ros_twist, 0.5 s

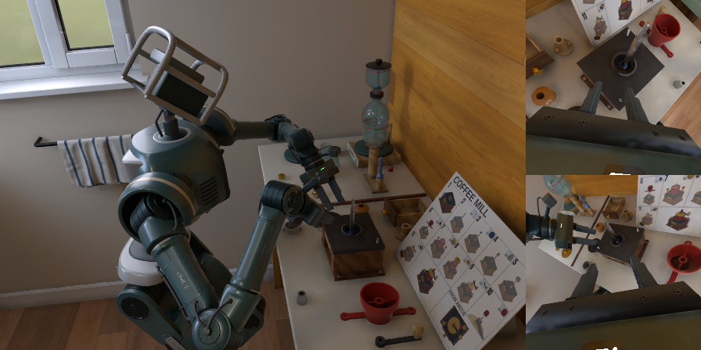R 419 -99 260, 35 69 -63, 76 -60 -23, 58. L 451 110 149, 50 -38 -78, -61 -79 0, 40. Base. Camera 485 -1078 933, -17 85 -50, 98 17 -6

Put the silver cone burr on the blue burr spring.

right_twist: {linear: {x: -0.038, y: -0.068, z: -0.207}, angular: {x: -0.36, y: -0.12, z: 0.32}}
right_gripper: {position: 0.045}
left_twist: {linear: {x: 0.024, y: 0.192, z: -0.034}, angular: {x: -0.02, y: -0.01, z: 0.37}}
left_gripper: {position: 0.040}
cmd_vel: {linear: {x: 0.000, y: 0.000}, angular: {z: 0.000}}
